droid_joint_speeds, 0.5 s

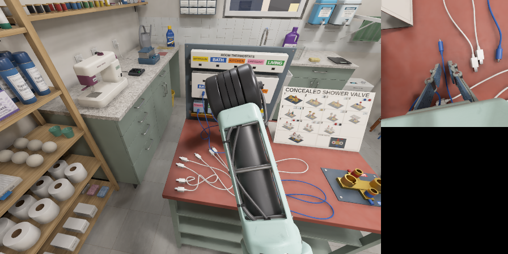R joints -27 48 -33 91 3 43 80, 595 -58 25, 8 -37 -93, -98 -21 0, 23. Torso joints 370. Base. Camera 4 149 636, 76 13 -64, 17 -99 0

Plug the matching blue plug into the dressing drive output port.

[-0.16, -0.23, -0.09, -0.02, -0.07, 0.27, 0.05, 0.83, 0.000, 0.000, 0.000, 0.000]
